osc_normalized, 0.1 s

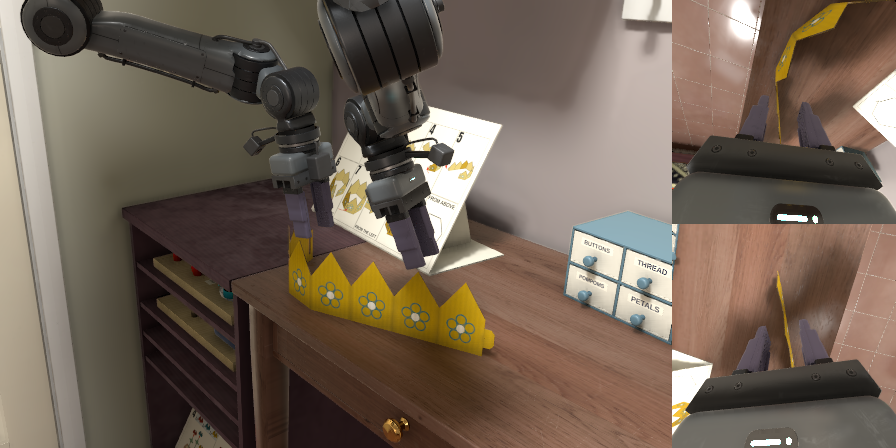R 423 -117 139, 15 -37 -92, -92 -39 0, 43. L 361 60 145, 11 -15 -98, 98 20 8, 42. Base. Camera -244 -759 521, 58 73 -35, 79 -62 1

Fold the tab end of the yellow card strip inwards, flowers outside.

[0.014, -0.028, -0.013, -0.037, -0.010, 0.003, 0.09, -0.005, -0.038, -0.006, -0.051, 0.022, 0.094, 0.10, 0.000, 0.000, 0.000]
